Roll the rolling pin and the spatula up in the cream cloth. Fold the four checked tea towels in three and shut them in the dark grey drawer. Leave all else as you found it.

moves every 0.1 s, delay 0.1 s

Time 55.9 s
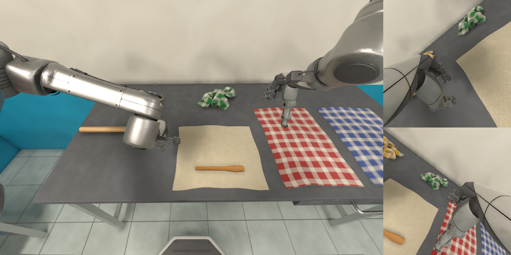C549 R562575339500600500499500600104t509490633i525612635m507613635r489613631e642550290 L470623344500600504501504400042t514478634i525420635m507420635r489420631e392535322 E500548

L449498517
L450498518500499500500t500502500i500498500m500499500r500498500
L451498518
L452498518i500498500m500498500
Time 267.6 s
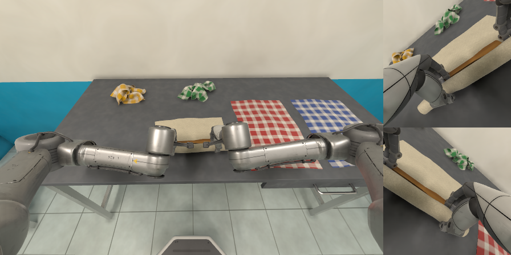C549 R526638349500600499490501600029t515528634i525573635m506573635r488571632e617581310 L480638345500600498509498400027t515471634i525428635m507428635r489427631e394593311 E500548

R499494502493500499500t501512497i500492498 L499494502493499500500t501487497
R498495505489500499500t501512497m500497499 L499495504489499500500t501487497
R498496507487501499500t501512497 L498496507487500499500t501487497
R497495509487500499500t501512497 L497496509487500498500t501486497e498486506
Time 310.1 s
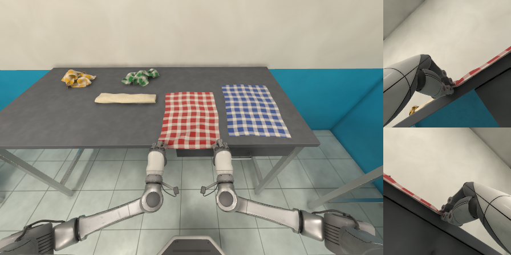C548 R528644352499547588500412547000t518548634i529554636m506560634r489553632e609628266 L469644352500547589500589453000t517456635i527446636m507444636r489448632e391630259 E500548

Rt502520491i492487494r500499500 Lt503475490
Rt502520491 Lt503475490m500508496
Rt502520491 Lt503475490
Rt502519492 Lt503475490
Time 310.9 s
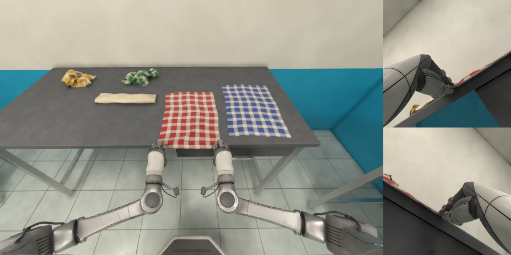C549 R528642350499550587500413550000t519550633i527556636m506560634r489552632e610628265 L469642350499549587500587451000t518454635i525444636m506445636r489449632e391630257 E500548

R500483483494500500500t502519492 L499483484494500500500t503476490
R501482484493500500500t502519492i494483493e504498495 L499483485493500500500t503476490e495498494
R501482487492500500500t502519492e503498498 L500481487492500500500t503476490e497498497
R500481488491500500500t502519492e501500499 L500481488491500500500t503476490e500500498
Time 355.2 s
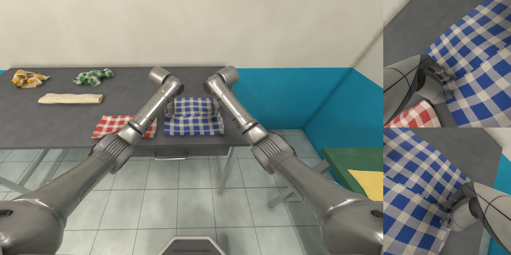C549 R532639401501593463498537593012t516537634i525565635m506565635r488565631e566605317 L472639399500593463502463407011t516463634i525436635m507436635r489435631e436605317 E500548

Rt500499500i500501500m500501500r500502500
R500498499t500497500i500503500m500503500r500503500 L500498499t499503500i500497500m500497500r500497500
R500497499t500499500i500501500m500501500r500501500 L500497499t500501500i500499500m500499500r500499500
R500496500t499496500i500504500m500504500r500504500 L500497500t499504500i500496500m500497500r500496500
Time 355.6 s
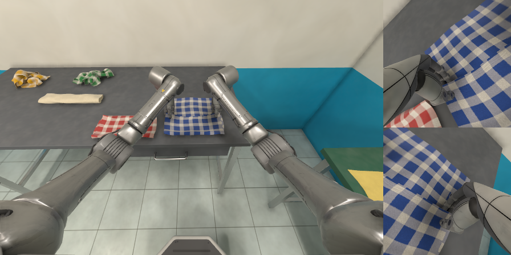C549 R532639401501593463498537593018t516533634i525568635m506568635r488569631e566605318 L472639400500593463502463407018t516466634i525433635m507432635r489432631e436605317 E500548

R500496501t500499500i500501500m500501500r500501500 L500496501t500501500i500499500m500499500r500499500
R500496501t499496500i500504500m500504500r500504500 L500495501t499504500i500496500m500496500r500496500
R500495501t500499500i500501500m500501500r500501500 L500495501t500501500i500499500m500499500r500499500
R500494502t499496500i500504500m500504500r500504500 L500495502t499504500i500496500m500496500r500497500
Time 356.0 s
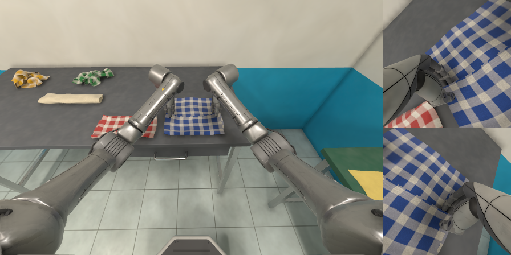C549 R532638402501593463498537593025t515530634i525571635m506571635r488572631e565604318 L472638401500593463502463407024t515469635i525430635m507429635r489429631e437604318 E500548

R500494503t500499500i500501500m500501500r500501500 L500494503t500501500i500499500m500499500r500499500
R500494503t499496500i500504500m500504500r500504500 L500493503t499504499i500496500m500496500r500496500
R500493503t500499500i500501500m500501500r500501500 L500493503t500501500i500499500m500499500r500499500
R500492503t499496500i500504500m500504500r500504500 L499492503t499504500i500497500m500497500r500496500
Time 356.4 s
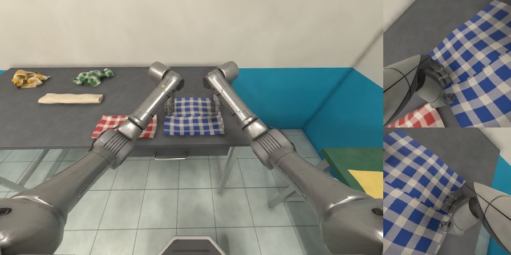C549 R532635403501593463498537593031t515527634i525574635m506574635r488575631e565602320 L472635402500593463502463407030t515472634i525426635m507426635r489426632e437602319 E500548

R500490502t500499500i500501500m500501500r500501500 L499491502t500501500i500499500m500499500r500499500
R500487500502500500500t499496500i500504500m500504500r500504500 L500487500502500500500t499504500i500496500m500496500r500496500
R500484497505500500500t500499500i500501500m500501500r500501500 L500484497505500500500t500501500i500499500m500499500r500499500
R500481495506500500500t499496500i500504500m500504500r500504500 L500481495506500500500t499504500i500496500m500496500r500497500
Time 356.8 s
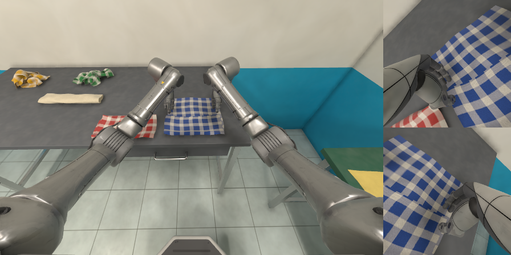C549 R532631404501594465498535594037t514524634i525577635m506578635r488578631e565600321 L472631403500594465502465406036t514475634i525423635m507423635r489423632e437600320 E500548

R500479495506500500500t500499500i500501500m500501500r500501500 L500479495506500500500t500501500i500499500m500499500r500499500
R500481495506500500500t499496500i500504500m500504500r500504500 L501480495506500500500t499504500i500496500m500496500r500496500
R500484494506500500500t500499500i500501500m500501500r501500500 L500484494506500500500t500501500i500499500m500499500r500499500
R500489489509500500500t499496500i500504500m500503500r500503500 L500489489509500500500t499504500i500496500m500496500r500496500
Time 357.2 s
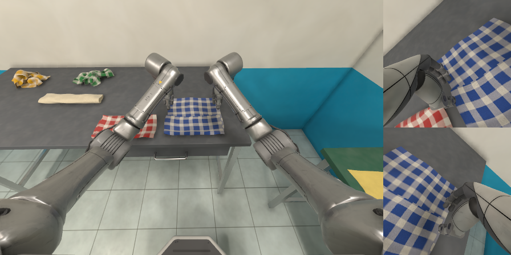C549 R532623403501597474498526597043t514521634i525581635m506581635r488581631e567602319 L472623402500597474502474403042t514478634i525420635m507420635r489420632e435602319 E500548

R500493482513500500500t500499500i499500500m500501500r500501500 L500493482513500500500t500501500i500499500m500499500r500499500
R500495471515500500500t499496500i500503500m500503500r500504500 L500495472515500500500t499504500i500497500m500497500r500496500
R500495463515500501500t500499500i500501500m500501500r500501500 L501496463515500500500t500501500i500499500m500499500r500499500
R501497456515500501500t499496500i500504500m500503500r500504500 L501497456515500501500t499504500i500496500m500496500r500497500e482532466
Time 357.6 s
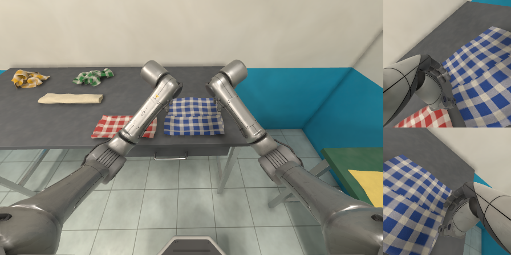C549 R532620395500600494498506600048t513519634i525583635m507583635r489584631e572612311 L472620394500600494502494400048t513481634i525417635m507417635r489416632e430611311 E500548

R501498453515500500500t500499500i500501500m500501500r500501500 L501498453515500501500t500501500i500499500m500499500r500500499e482530464
R500499453515500500500t499496500i500503500m500503500r500503500 L501499454515500500500t499503500i500497500m500497500r500497500
R500500456515500500500t500499500i500501500m500501500r500501500e516525459 L501499456515500500500t500501500i500499500m500499500r500499500
R500501462515500500500t499496500i500504500m500504500r500504500 L500500462515500501500t499504500i500496500m500496500r500496500
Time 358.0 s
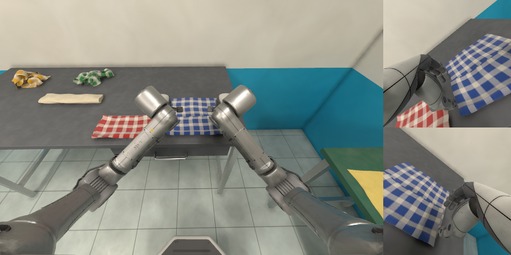C549 R532619377499598518498482598054t513516634i525586635m507586635r489587631e579626294 L473619376500598518502518402053t513484634i525415635m507414635r489414631e423625296 E500548

R500500470514500500500t499494500i500506500m500506500r500506500 L501500470514501500500t499506500i500494500m500494500r500493500
R500500482509499500500t499491500i500509500m500509500r500509500 L501501482510501500500t499509499i500491500m500491500r500490500
R500501493t498490500i500510500m500510500r500510500 L500501493t498510499i500490500m500490500r500490500
R500501499500500500500t498490500i500510500m500511500r500510500 Lt498511500i500489500m500489500r500490500
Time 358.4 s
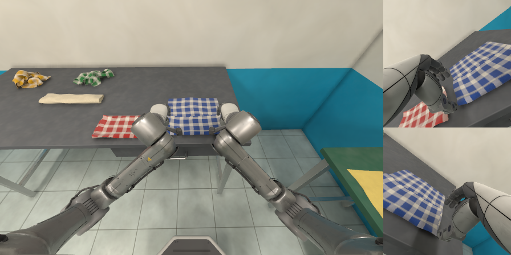C548 R533619368499594535498465594070t512508634i525594635m507594635r488595631e584634280 L473619367499594535501535406069t512491634i525406635m507406635r488405631e418632283 E500548

Ri500507500m500507500r500507500 Lr500493500
hold
R500499498t500498500i500502500m500502500r500502500 L500499498
R500504498502500500500 L500504498502500500500t500502500i500498500m500498500r500498500
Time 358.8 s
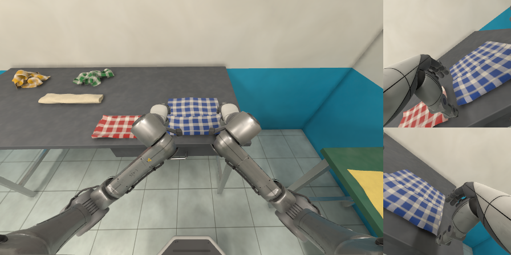C549 R533619367499594534498466594087t510499634i525603636m507602635r488603631e584634279 L473619367499594535501535406087t510501634i525398635m507397635r488397631e418632282 E500548

R500511497505500500500t500498500i500502500m500502500r500502500 L500511497504500500500
R500517496506500500500i500502500m500502500r500502500 L500517496505500500500t500502500i500497500m500497500r500497500
R501521495506500500500t500498500i500502500m500502500r500502500 L500520495506500500500e491507479
R501523496506500500500t500498500i500502500m500502500r500502500 L500523495506500500500t500503500i500498500m500497500r500497500e491507478
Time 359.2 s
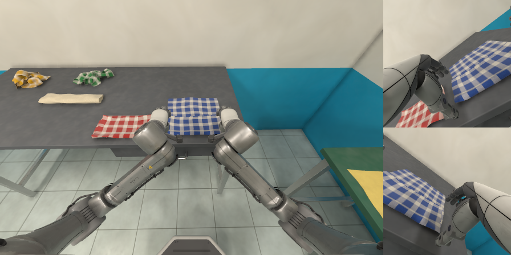C549 R533625367499592540498460592092t510497634i525605636m507605635r488605631e586636273 L473625366499592540501540408092t510503634i525394635m507395635r488394632e416635277 E500548

R501526495505500500500t500498500m500502500r500502500 L500526495506500500500t500502500m500499500e492507476
R500526495505500500500t500498500i500502500m500503500r500503500 L500526496506500500500t500503500i500498500m500497500r500497500
R500525496506500501500 L500526496506500500500m500498500
R500523496506500501500t500498500i500502500m500502500r500502500e503505478 L500524496505500500500t500502500i500497500m500497500r500497500
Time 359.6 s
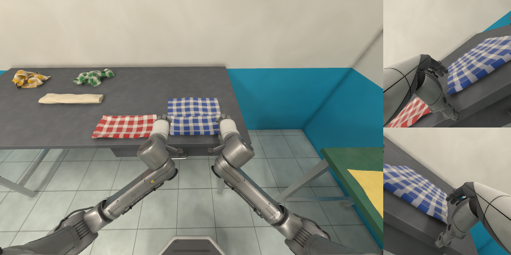C548 R533635366499588547498453588097t509494634i525608635m507608635r488608632e588640262 L473636365498588548501548412098t509506634i525392635m507392635r488391632e413638267 E500548

R501521497506500500500 L500521497505500500500
R501518498m500501500 L500518498504500500500t500501500
R500516499 L500516498
R499514499 L500514499
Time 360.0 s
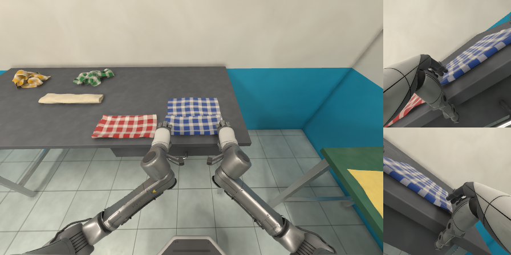C548 R533644365499585553499447585100t509493634i525610635m507609635r488610632e588641254 L473644364498585553501553415102t509508634i525389635m507390635r488389632e412640259 E500548

R500513499 L499513499
R500510499 L500509499e497499499
R500507499i500499500m500499500 L500506499t500499500i500502500m499501500
R500503499502500500500t500501500m499500500r500497500 L500503499501500499500t500498500m499501500r500504500
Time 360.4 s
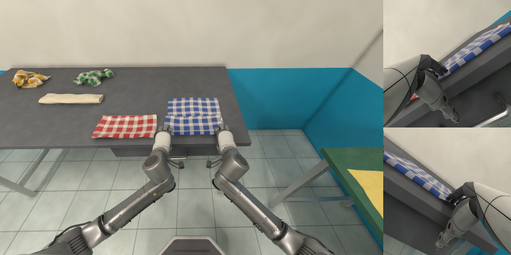C548 R533649365499585553499447585101t509493634i525610635m507610635r488610632e587642251 L473649364498584553501554416103t509508634i525389635m507389635r488389632e412640257 E500548

R500502498503500500500t500506501i499496501m500497500r500494500 L500503498503500499500t500492502i500505502m500503501r500506500
R500502497504500500500t500501500i500497500r500499500 L500502497504500500500t500499500i500504501m500503501r500501500
R501501495504500500500t500502499i500494500m500494500r500498500 L500501496504500500500t500497499i500506500m500506500r500501500
R501500495504500500500t500501499m500494500r500497500 L500501495504500500500t500500499m500505500r500504500
